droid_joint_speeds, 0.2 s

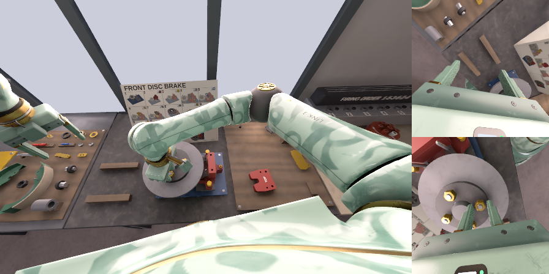R joints 80 0 -97 100 107 -104 -114, 321 72 134, 0 -1 -100, -93 37 0, 30. L joints 89 69 -84 107 125 -112 107, 430 368 245, 0 0 -100, 53 -85 0, 89. Torso joints 402. Base. Head -12 54. Camera 117 -15 601, 57 -12 -81, -21 -98 0

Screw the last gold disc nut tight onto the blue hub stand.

[-0.06, 0.01, 0.05, -0.01, -0.01, -0.08, -0.75, 0.73, 0.00, 0.00, 0.00, 0.00, 0.00, 0.00, 0.00, 0.19, 0.000, 0.000, 0.000, 0.00, 0.00, 0.00]
